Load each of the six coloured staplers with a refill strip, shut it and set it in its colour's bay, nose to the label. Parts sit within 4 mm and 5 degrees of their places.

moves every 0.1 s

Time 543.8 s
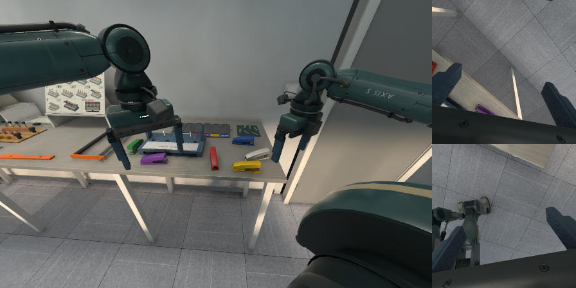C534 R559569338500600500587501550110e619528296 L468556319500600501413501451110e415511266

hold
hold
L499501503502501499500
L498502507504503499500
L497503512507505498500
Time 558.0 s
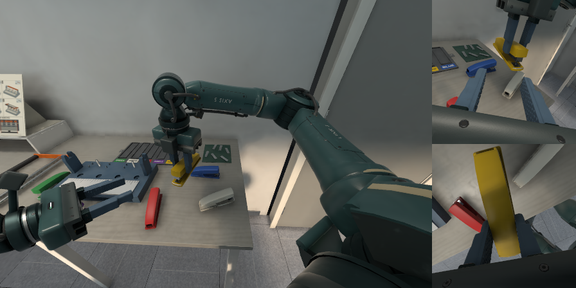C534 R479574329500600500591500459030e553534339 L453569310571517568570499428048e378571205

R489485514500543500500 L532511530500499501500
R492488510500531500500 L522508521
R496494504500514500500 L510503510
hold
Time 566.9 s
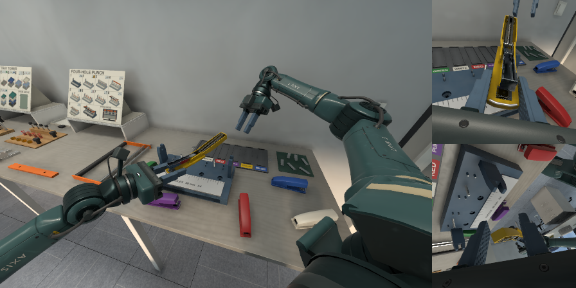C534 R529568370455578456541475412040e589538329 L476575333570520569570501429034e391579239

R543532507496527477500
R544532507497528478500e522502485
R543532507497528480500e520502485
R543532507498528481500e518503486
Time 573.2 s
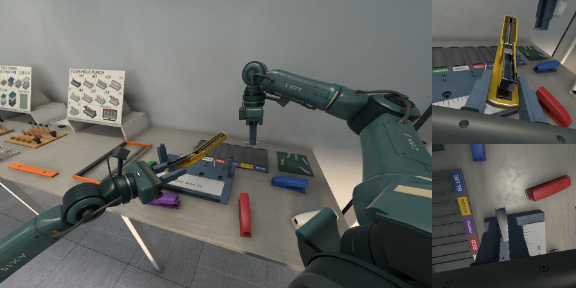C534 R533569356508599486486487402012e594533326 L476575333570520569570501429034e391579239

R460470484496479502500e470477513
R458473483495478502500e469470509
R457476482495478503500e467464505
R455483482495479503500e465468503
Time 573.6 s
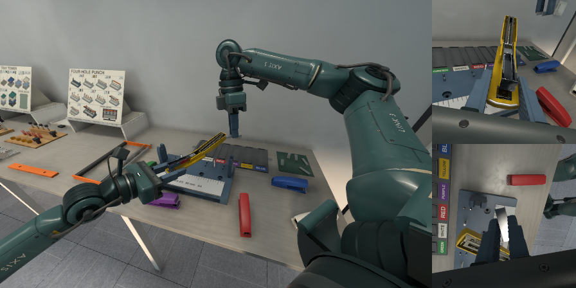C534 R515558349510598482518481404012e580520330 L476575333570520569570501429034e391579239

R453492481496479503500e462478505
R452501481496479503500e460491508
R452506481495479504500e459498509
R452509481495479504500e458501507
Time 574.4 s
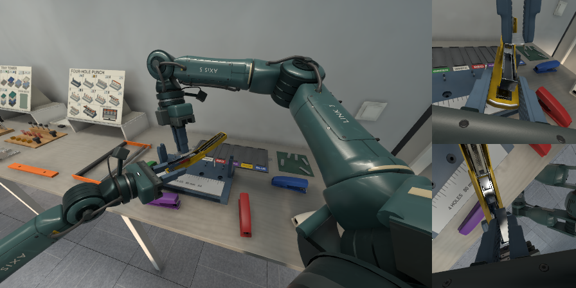C534 R479565335513596476567473431012e547517334 L476575333570520569570501429034e391579239

R492509497
R498502499500499501500
hold
hold
hold
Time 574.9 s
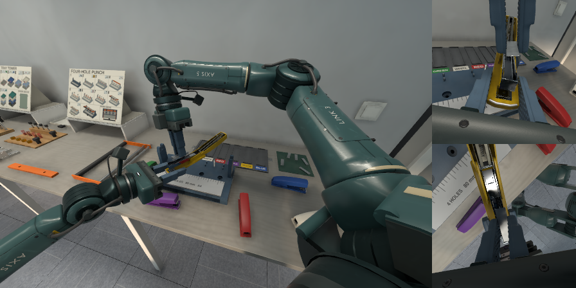C534 R478566334512596476569474432012e545518335 L476575333570520569570501429034e391579239

R502504500
R503507500
R502507500
R500505501
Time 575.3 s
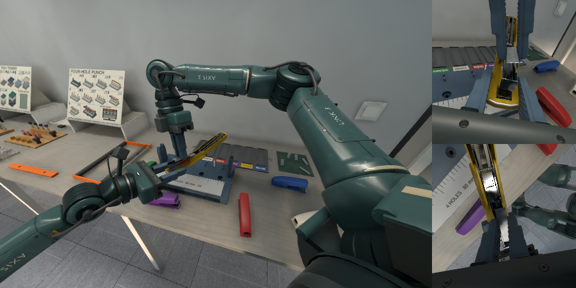C534 R479569334513596476569474432012e546519335 L476575333570520569570501429034e391579239

R500504500
R500503500
R499502501
R497502503501500501500
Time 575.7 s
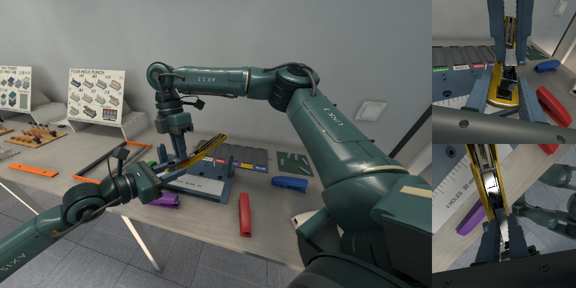C534 R478570335512596476569474432012e546520335 L476575333570520569570501429034e391579239

R497501502506501505500
R499502501511502509500
R501501500513502512500
R501502500512502512500e525495498
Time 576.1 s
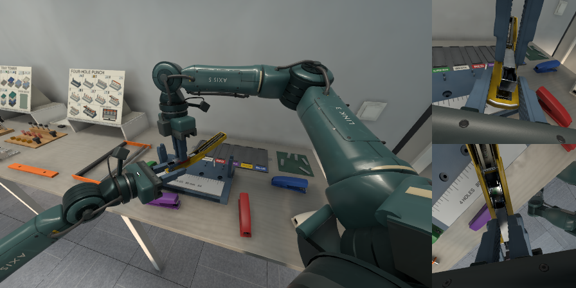C534 R478570335499600491570494429012e552519335 L476575333570520569570501429034e391579239

R500502500507501508500
R500501499
hold
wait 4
R500501500500500500534
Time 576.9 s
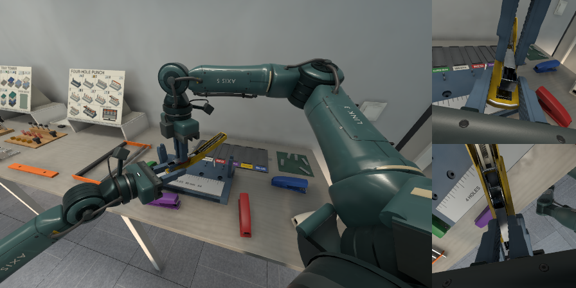C534 R478570335494600495570500428012e557518335 L476575333570520569570501429034e391579239

hold
hold
hold
hold
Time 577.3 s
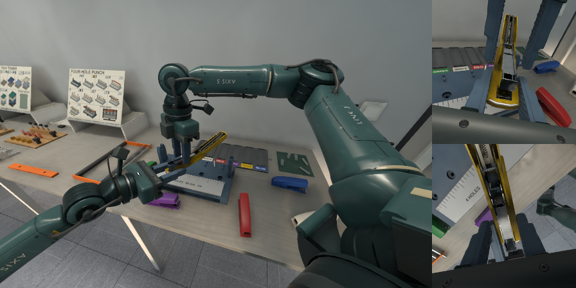C534 R478571335494600495570500428041e557518335 L477575333570519569570501429034e391579239

hold
hold
hold
R506499505
R517496516501500499500
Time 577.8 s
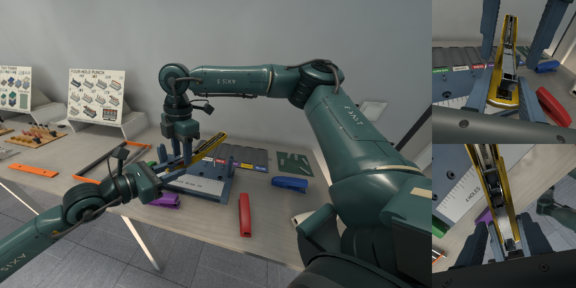C534 R479571335494600495570500428046e557518335 L476575333570519569570501429034e391579239

R528497527502500498500
R535502535503500497500
R539506538
R538508537502500498500e526506496
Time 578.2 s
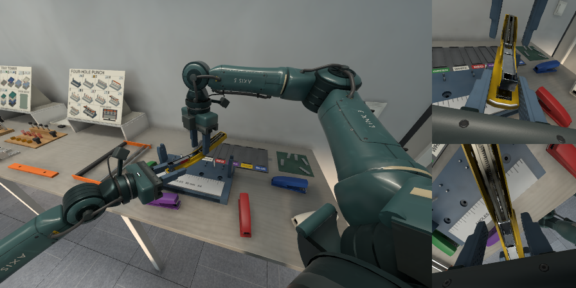C534 R493571349497600498570500428046e568521334 L476575333570520569570501429034e391579239

R534508533502500498500
R527508527
R519508518
R509504509
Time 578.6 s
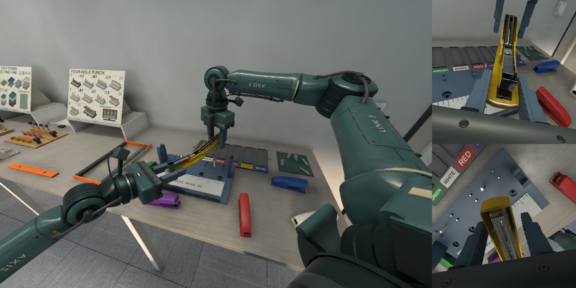C534 R505575360499600499570500429046e575524333 L476575333570520569570501429034e391579239

hold
hold
hold
hold
R499498499500500500481
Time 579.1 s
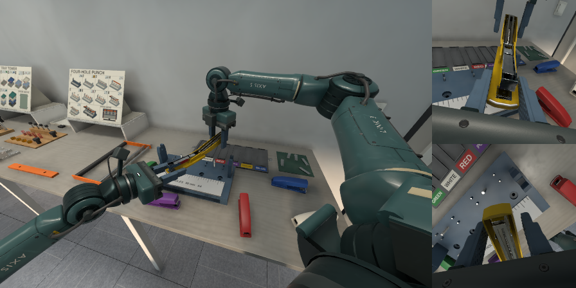C534 R505575361499600499570500429046e575524333 L476575333570520569570501429034e391579239

R498497499
hold
R500498499
R500496499501500500500
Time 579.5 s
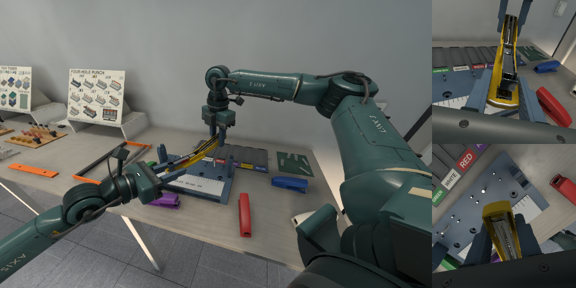C534 R505574361499600499570500429030e575524333 L476575333570519569570501429034e391579239

R499492499
R497487497500500500496
R495482496
R493480493
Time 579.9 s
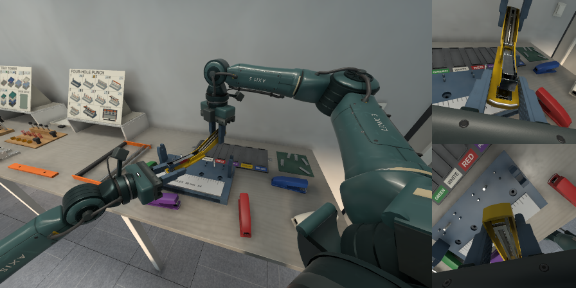C534 R504569360500600500570500429030e574522333 L476575333570519569570501429034e391579238

R490478490
R488480488
R486481486
R485484485
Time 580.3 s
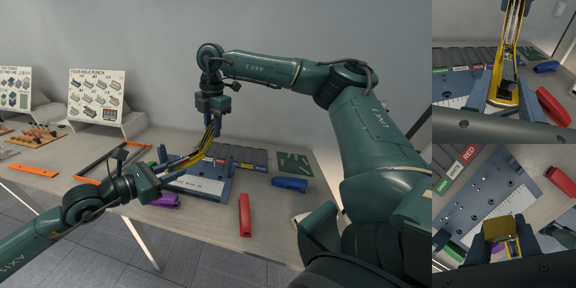C534 R500561356500600501570500429030e571518332 L476575333570519569570501429034e390579238

R483487484e488490499
R482491482e488490499
R481493481
R481497481499500501507
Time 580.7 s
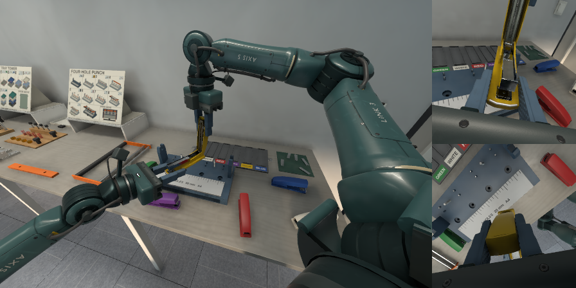C534 R493556349500600501570500428030e566514332 L476575333570520569570501429034e390579238

R481500481499500501506
R481504481
R481507482
R482510482
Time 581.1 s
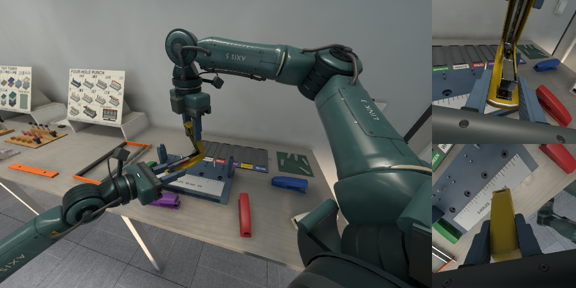C534 R486557342501600501570500429031e559513332 L476576333570521569570501429034e390579239

R483513483
R485517484
R486519486
R489520489
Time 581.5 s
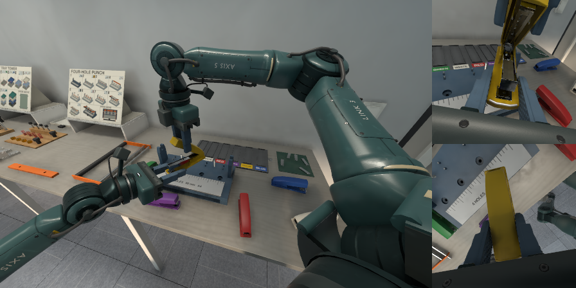C534 R480563336500600501570501429030e555514333 L476576333570521569570501429034e391579239

R491520491e493504502
R494517494
R496514496
R497513498
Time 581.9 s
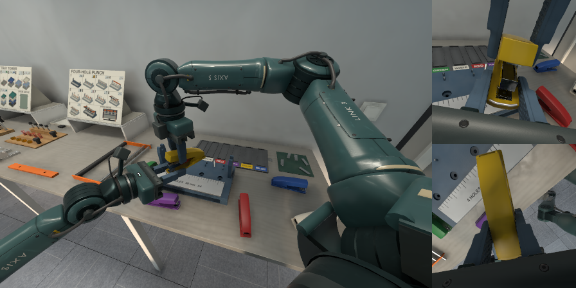C534 R477569333500600500570500429030e552515334 L477575333570520569570501429034e391579239

R498512498
R500508500
hold
hold
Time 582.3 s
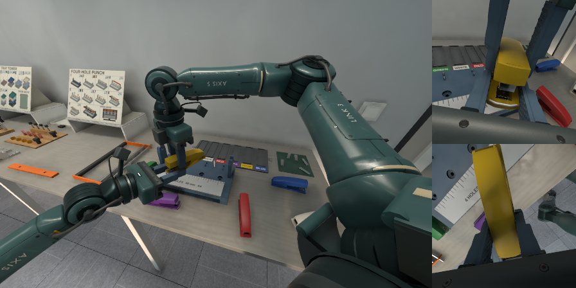C534 R476572332500600500570500429030e551516334 L477576333570520569570501429034e391579239

hold
R500501500500500500490 L500498500501500499514
hold
hold
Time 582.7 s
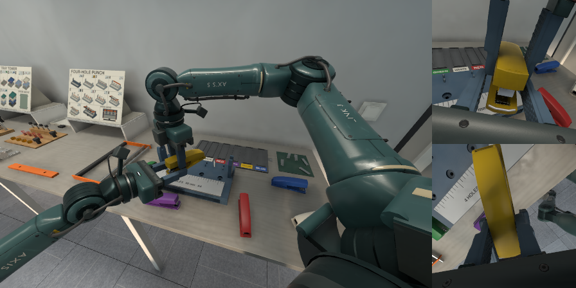C534 R476573332499600500570500429030e551516334 L477575333570519569570501429048e391579239

R501500501
R506499506 L494500493
R515498515 L483497483
R524497522500499500500 L473494473
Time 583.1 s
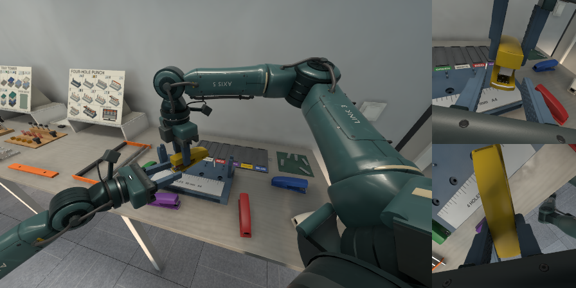C534 R480572337499600500570500429030e555517335 L472574328570519569570501429048e388578235

R531497527501497500500 L467492466499500501500
R536499530501495499500 L464491464499500500500
R539502532501493499500e532507496 L463491464
R540504533500492499500e532509495 L463492464501500499500
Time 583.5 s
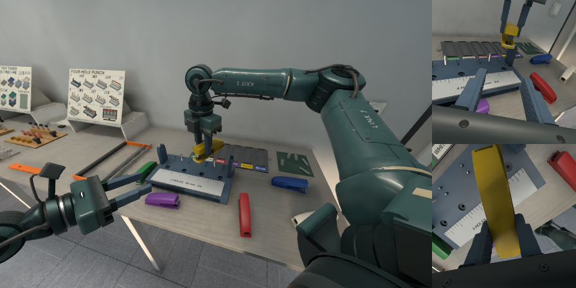C534 R496573349500600501576501435030e568520334 L457570313569520569571500429048e379571215

R541503533500491500500e530509494 L464492464
R542503534500491500500e529509493 L465492466501501499500
R541503533501491499500e525509493 L468494470501501498500
R541504533501492499500e521510494 L477495478
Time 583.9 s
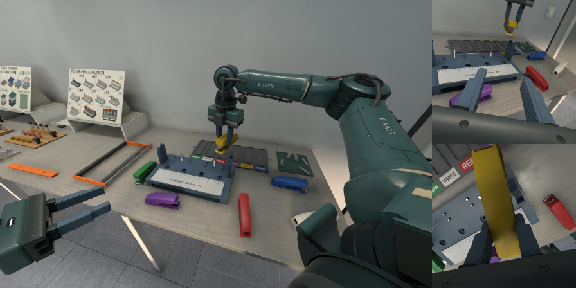C534 R513574364500600501584500446030e580524331 L443567299570518569570500429048e378567193

R541504533500492499500e518508494 L489498490
R541505534500491500500e516507494
R540506533501491500500e513506495
R537513530501491499500 L500500500
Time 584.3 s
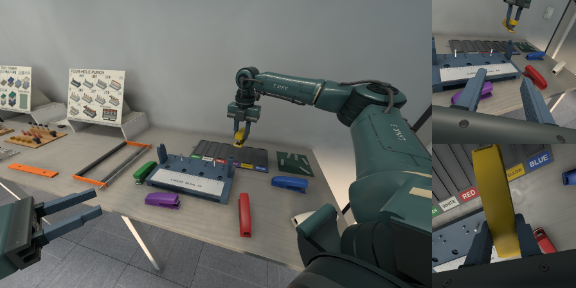C534 R531577378500600501590500457030e587528329 L441567298570517569570500429048e378565189

R533524527501490499500
R527536523501490500500
R520544517501491500500
R512545511501493500500
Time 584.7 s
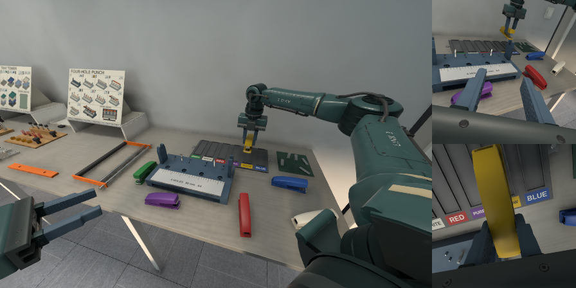C534 R541593386500600501595500470030e590534328 L441567298570517569570500429048e378565189

R507541506500495500500
R503528503
R501513501
hold
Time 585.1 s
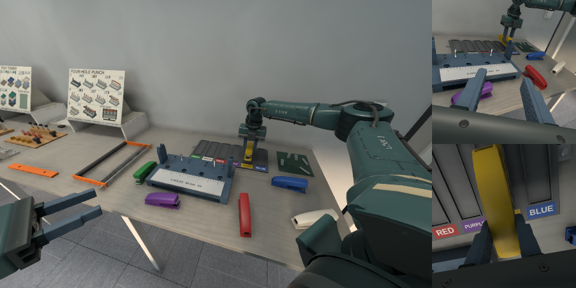C534 R543603388500600501596500473030e589538329 L441567298570517569570500429048e378565190

hold
hold
hold
R502507509500499500500
R504514519499499500500
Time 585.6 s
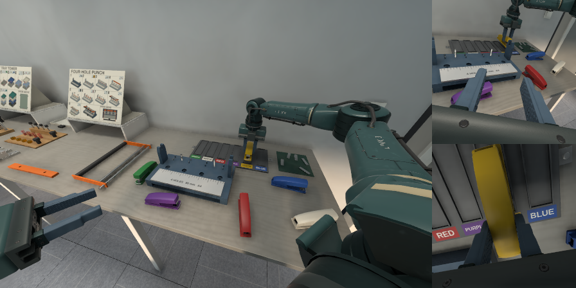C534 R543605390500600501596500474030e589538330 L441567298570517569570500429048e378566190

R505520522
R504519518499499500500
R503516510
R501512504
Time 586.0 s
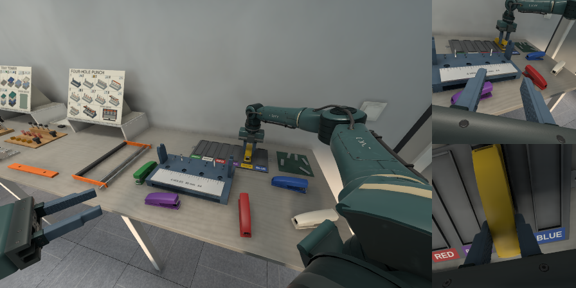C534 R545613396500600499597500475030e582542333 L441567298570517569570500429048e378565190

R501506501
hold
hold
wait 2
R500498499
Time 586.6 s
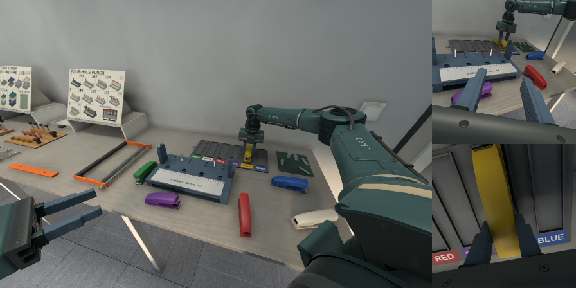C534 R545613397500600500597500475030e582542333 L441567298570517569570500429048e378566190

R500494499
R500490500
R500489500
R500493500
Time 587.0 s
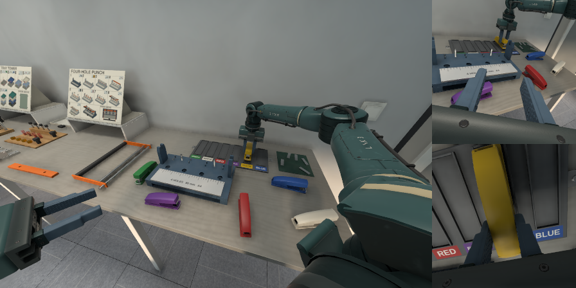C534 R545610396500600499597499475030e582541333 L441567298570517569570500429048e378566190

R500497500
hold
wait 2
R501505500e499497500
R502510500500501500500e499501501
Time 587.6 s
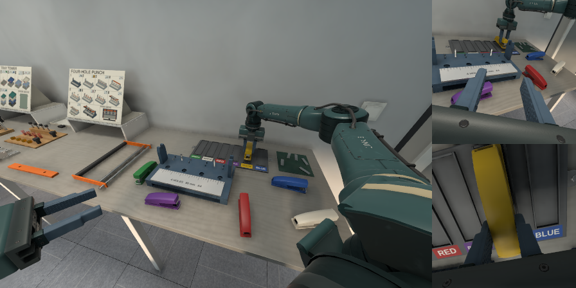C534 R545610396500600499597499474030e582541333 L441567298570517569570500429048e378565190

R501510500e499504501
R501508499e500502500
R500504500
hold
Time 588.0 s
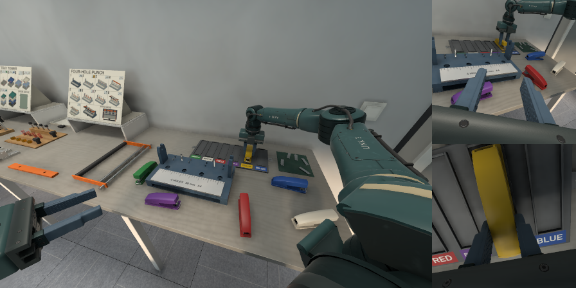C534 R546614396500600499596499474030e582542333 L441567298570517569570500429048e378566190

R500500500
hold
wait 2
R500500500500500500520
hold
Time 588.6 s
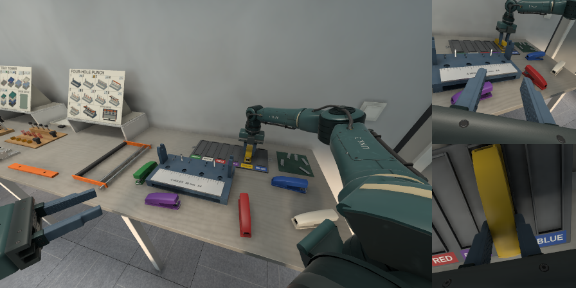C534 R546614396500600499596499474033e582542333 L441567298570517569570500429048e378566190

hold
hold
hold
hold
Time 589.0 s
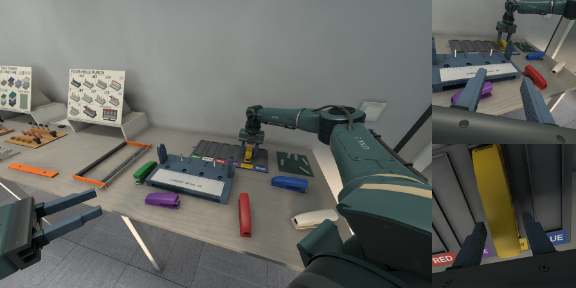C534 R546614396500600499596499474050e581542333 L441567298570517569570500429048e378566190

R500493500
R500480499
R500468496500504500500
R500463491500511500500
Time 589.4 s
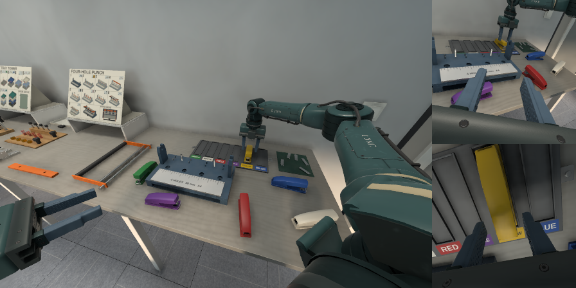C534 R546604395500600499595500470050e583539332 L441567298570517569570500429048e378566190

R500466482500522499500
R501473473500533499500
R501479467500541499500
R500481465500543500500
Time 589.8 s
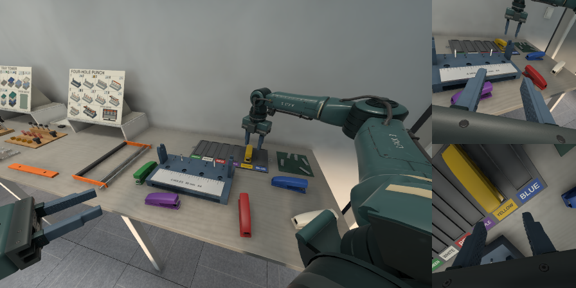C534 R545593384501600500569500428050e592535327 L441567298570517569570500429048e378566190

R500482465500543500500
R500482465500543500500
R500482466499543500500e517498486
R500482465499543500500e516498486
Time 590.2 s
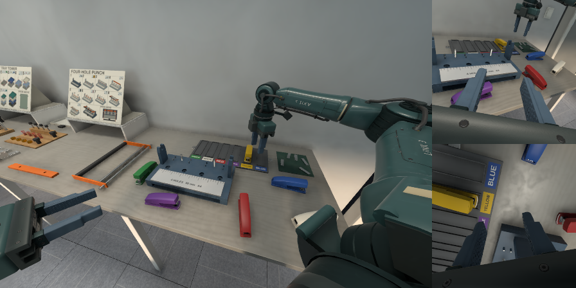C534 R545586369500600500513500401050e601535320 L441567298570517569570500429048e378566190

R500483467500541500500e514499487
R500485471500536500500
R500490479499526500500
R500496490499512500500
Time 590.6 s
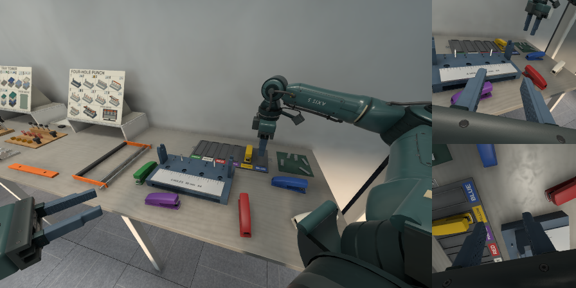C534 R545580358500600500468500405050e606535316 L441567298570517569570500429048e378566190

hold
hold
hold
B497496500
B490489499
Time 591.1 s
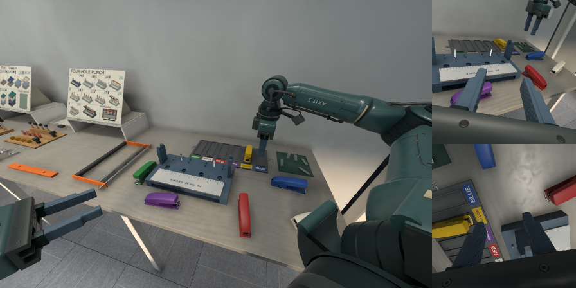C534 R545580358500600500468500405050e606535315 L441567298570517569570500429048e378566190

B483481498
B477474497
B473470497
B470468497
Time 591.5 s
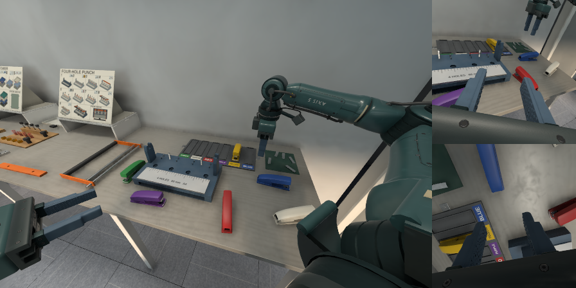C534 R545580358500600500468500405050e604535316 L441567298570517569570500429048e376566190

B470467497
B472469497
B476473497
B480479498
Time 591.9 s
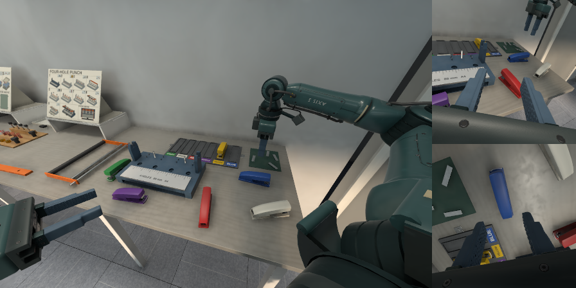C534 R545580358500600500468500405050e604535316 L441567298570517569570500429048e377566190

B487486499
B494493500
hold
hold
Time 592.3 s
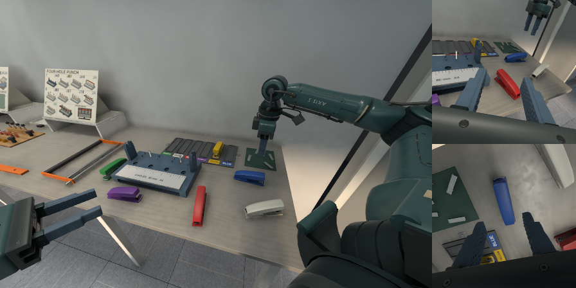C534 R545580358500600500468500405050e607535315 L441567298570517569570500429048e379566189

hold
hold
hold
hold
R500514500
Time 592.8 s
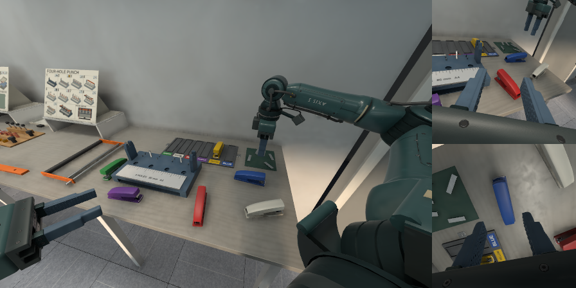C534 R545580358500600500468500405050e606535316 L441567298570517569570500429048e378566190

R501530500
R502541500
R501544500
R501542499
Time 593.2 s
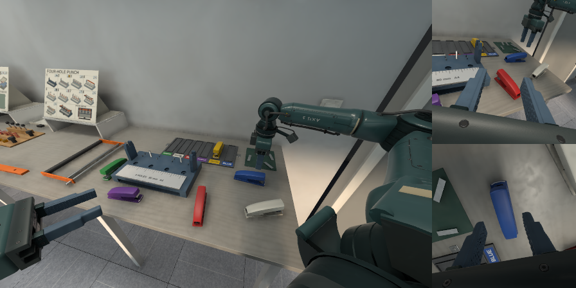C534 R546598358500600500468500405050e607539315 L441567298570517569570500429048e378566190

R501535500
R501520500
R500506500
hold
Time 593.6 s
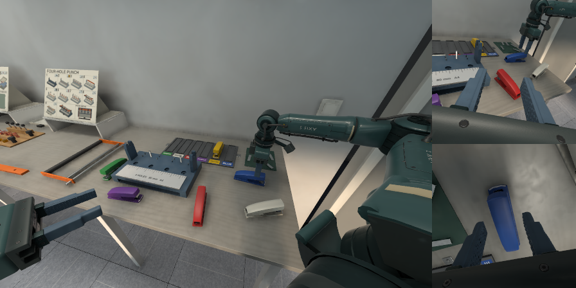C534 R546605358500600500468500405050e607540315 L441567298570517569570500429048e378566190

hold
R500500500500501500500
hold
hold
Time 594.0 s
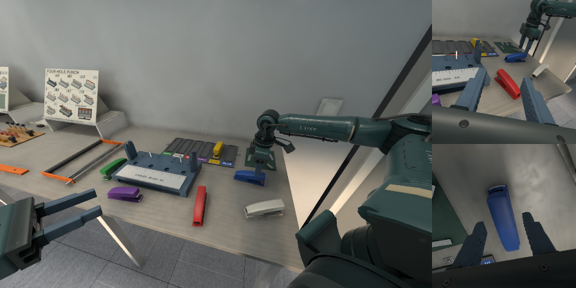C534 R546605358500600500468500405050e607540315 L441567298570517569570500429048e378566190

R501511501500499500500
R502521502
R502526502
R501524501
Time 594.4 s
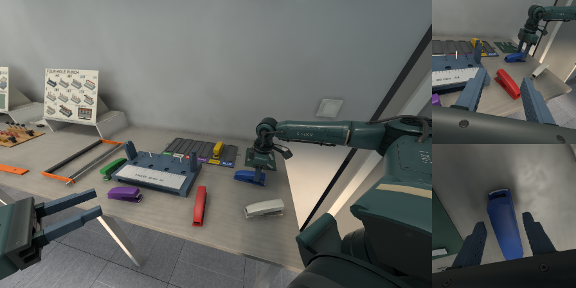C534 R547614358500600500468500405050e606542316 L441567298570517569570500429048e378566190

R500515500
hold
R500500500
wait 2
R500500500500500500468
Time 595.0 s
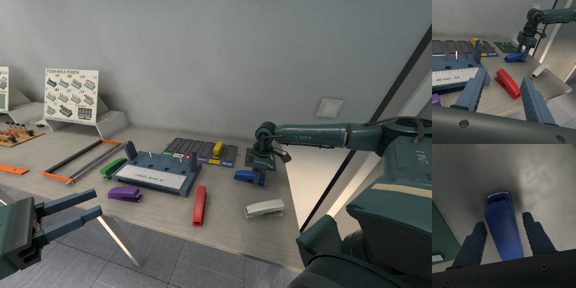C534 R547616358500600500468500405050e606542316 L441567298570517569570500429048e378566190

hold
hold
hold
hold
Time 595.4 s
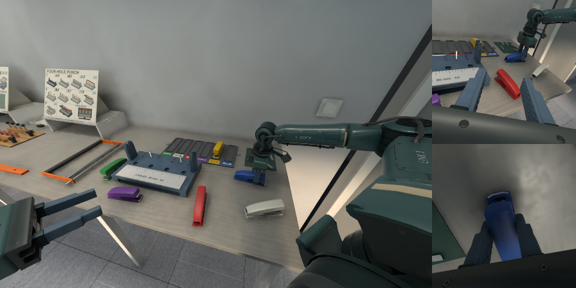C534 R547616358500600500468500405030e606542316 L441567298570517569570500429048e378566190

hold
R499492500500501500500
R497477499500503500500
R490464496500509501500e500491499
